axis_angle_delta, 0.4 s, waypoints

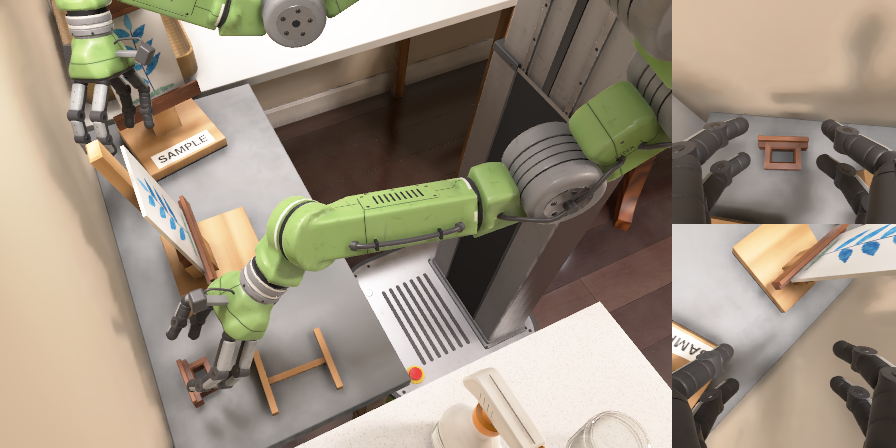R 575 -220 185, 13 40 -91, 61 69 39, 89, tips 18 -53 146, 18 52 147, -18 52 147, -18 -52 147. L 583 135 86, 71 5 -70, 6 -100 0, 65, tips 18 41 146, 18 -40 146, -18 -40 147, -18 40 146. Base. Camera 529 468 815, -24 -51 -83, -90 43 0

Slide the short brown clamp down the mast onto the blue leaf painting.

right position: 0.0 0.0 0.0; gripper: 8.9; thumb: 0.0 0.1 0.0; index: 0.0 0.0 0.0; middle: 0.0 0.0 0.0; ring: 0.0 -0.1 0.0
left position: 0.2 0.0 -0.6; rotation: -0.21 -0.77 0.60 0.2; gripper: 6.7; thumb: 0.0 0.1 0.0; index: 0.0 -0.1 0.0; middle: 0.0 -0.2 0.0; ring: 0.0 0.1 0.0
base: 0.0 0.0 0.0
